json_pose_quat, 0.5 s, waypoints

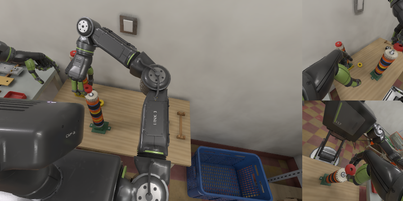R 377 71 367, -1 0 -100, -97 24 1, 34, tips 16 21 124, 24 70 125, 6 70 125, -10 43 56, -22 42 51. L 437 261 337, -17 -47 -87, -94 34 0, 48, tips 15 -4 125, 15 -90 126, 6 -43 74, -10 -41 66, -22 -39 59. Base. Camera -17 -174 868, 61 -3 -79, 11 -99 13
{"right": {"position": [0.377, 0.071, 0.367], "rotation": [0.004, 0.617, -0.787, -0.003], "gripper": 0.034, "thumb": [0.016, 0.021, 0.124], "index": [0.024, 0.070, 0.125], "middle": [0.006, 0.070, 0.125], "ring": [-0.010, 0.043, 0.056], "little": [-0.022, 0.042, 0.051]}, "left": {"position": [0.437, 0.261, 0.337], "rotation": [0.212, 0.553, -0.792, 0.147], "gripper": 0.048, "thumb": [0.015, -0.004, 0.125], "index": [0.015, -0.090, 0.126], "middle": [0.006, -0.043, 0.074], "ring": [-0.010, -0.041, 0.066], "little": [-0.022, -0.039, 0.059]}, "base": [0.000, 0.000, 0.000]}

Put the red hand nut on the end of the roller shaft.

{"right": {"position": [0.376, 0.089, 0.362], "rotation": [0.001, 0.642, -0.767, 0.000], "gripper": 0.019, "thumb": [0.017, 0.036, 0.121], "index": [0.023, 0.063, 0.123], "middle": [0.006, 0.063, 0.123], "little": [-0.021, 0.042, 0.051]}, "left": {"gripper": 0.047, "middle": [0.006, -0.044, 0.073], "little": [-0.021, -0.040, 0.059]}}
